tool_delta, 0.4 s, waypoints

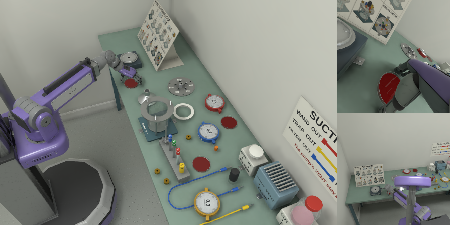R -226 1201 1310, 0 100 0, 100 0 4, 93, tips 15 -10 122, 21 103 119, 4 105 123, -13 105 119, -28 102 98. Base. Camera 2017, 0 75 66, 100 0 0

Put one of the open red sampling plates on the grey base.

R500500501500500500496t500507500i500494502m500493500r500493500l500495503
